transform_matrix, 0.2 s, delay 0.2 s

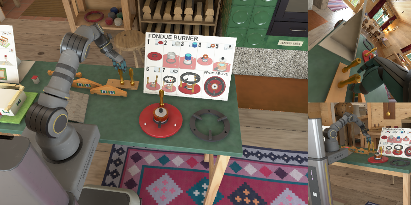R 542 -92 108, 0 0 -100, -42 -91 0, 22, tips 13 15 105, 13 63 106, 5 37 62. Base. Camera -402 -422 936, 66 12 -74, 14 -99 -3
matrix: 0.909 -0.416 0.002 0.542 -0.416 -0.909 0.002 -0.092 0.000 -0.003 -1.000 0.108; gripper: 0.022; thumb: 0.013 0.015 0.105; index: 0.013 0.063 0.106; middle: 0.005 0.037 0.062
base: 0.000 0.000 0.000

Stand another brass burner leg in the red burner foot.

matrix: 0.906 -0.424 0.002 0.542 -0.424 -0.906 0.001 -0.092 0.001 -0.002 -1.000 0.102
